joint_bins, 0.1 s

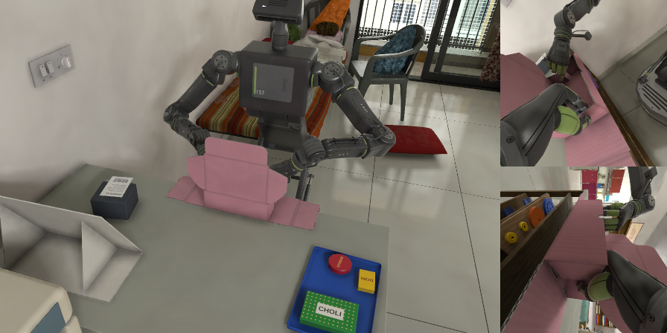R joints 20 40 -42 115 37 -32 -51, 495 -84 820, 80 7 -59, 4 98 17, 0, tips 16 40 123, 17 53 124, 7 45 63, -10 43 56, -22 42 51. L joints 52 46 -56 103 91 -70 -45, 432 126 835, 2 -3 -100, -2 100 -3, 0, tips 16 -40 123, 22 -52 125, 4 -53 124, -12 -51 122, -27 -51 109. Torso joints 367. Base. Camera 1591 382 1703, -80 -25 -55, -31 95 3

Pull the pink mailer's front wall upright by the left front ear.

126 127 127 126 126 131 127 0 128 131 126 129 125 126 128 128 128 128 128 128 128 128 128 128 128 128 128 128 128 128 0 128 125 126 128 130 127 128 129 128 128 128 128 128 128 128 128 128 128 128
